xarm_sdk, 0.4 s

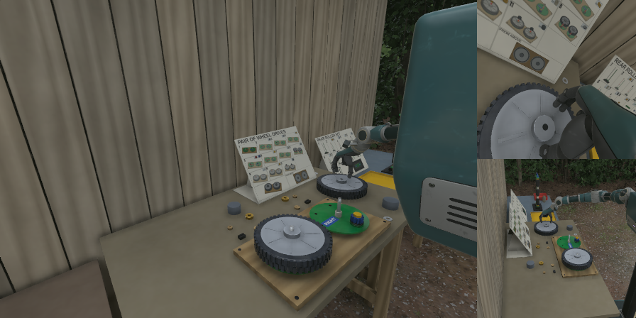R 553 -608 84, 0 0 -100, 97 -25 0, 66, tips 15 6 124, 24 87 125, 6 88 126, -10 41 66, -22 39 60. Base. Camera 24 367 501, 77 -56 -31, -60 -80 -5
arm.set_servo_cartesian([552.8, -607.8, 84.1, 179.8, 0.1, 75.6])
arm.set_gripper_position(587)
arm.move_thumb(15.2, 6.2, 124.5)
arm.move_index(24.0, 87.5, 125.2)
arm.move_middle(5.9, 87.6, 125.6)
arm.move_ring(-9.7, 40.6, 65.9)
arm.move_little(-21.6, 39.4, 59.7)
base.move(0.0, 0.0, 0.0)

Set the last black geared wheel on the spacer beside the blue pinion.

arm.set_servo_cartesian([553.5, -607.0, 62.3, 179.8, 0.1, 75.6])
arm.set_gripper_position(496)
arm.move_thumb(15.2, 11.2, 124.5)
arm.move_index(24.0, 81.5, 125.2)
arm.move_middle(5.9, 82.5, 125.6)
arm.move_ring(-9.7, 40.3, 65.2)
arm.move_little(-21.4, 39.5, 59.7)
